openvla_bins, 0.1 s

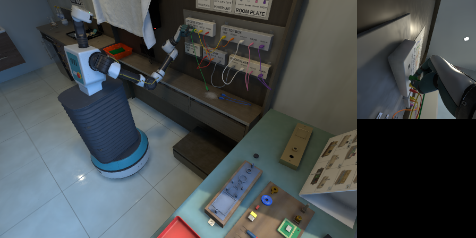R 101 -614 1343, 97 6 -23, -11 -75 -65, 0, tips 16 37 123, 16 57 126, 7 45 63, -10 43 56, -22 42 51. Base. Camera 1643, -7 -73 -68

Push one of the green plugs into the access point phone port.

128 128 128 128 128 128 0 128 128 128 128 128 128 128 128 128 128 128 128 128 128 128 128 128 128
